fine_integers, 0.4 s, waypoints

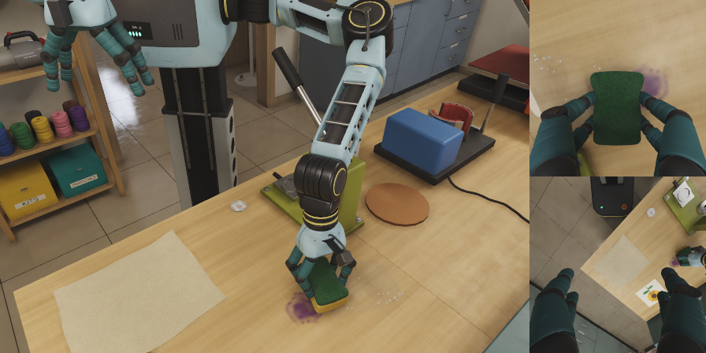R 473 52 387, 0 0 -100, 0 100 0, 112, tips 19 -66 131, 19 66 131, -19 66 131, -19 -66 131. L 520 410 28, 15 8 -98, 47 -88 0, 48, tips 19 31 132, 19 -33 132, -19 -33 131, -19 32 131. Camera 971 367 620, -78 -11 -62, -13 99 -1
47333,5174,38741,-2,-31394,33,11170,1859,-6584,13116,1857,6568,13122,-1857,6568,13122,-1857,-6569,13122,52033,40952,2815,-29915,-7546,-2615,4786,1856,3143,13168,1857,-3263,13177,-1857,-3326,13136,-1857,3221,13149

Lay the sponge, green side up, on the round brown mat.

47262,5223,38776,1,-31410,17,11170,1859,-6583,13116,1857,6567,13123,-1857,6567,13123,-1857,-6567,13123,48737,47896,6853,-29767,-8078,-2622,3210,1856,2864,13138,1857,-2664,13049,-1857,-2743,13040,-1857,2828,13106
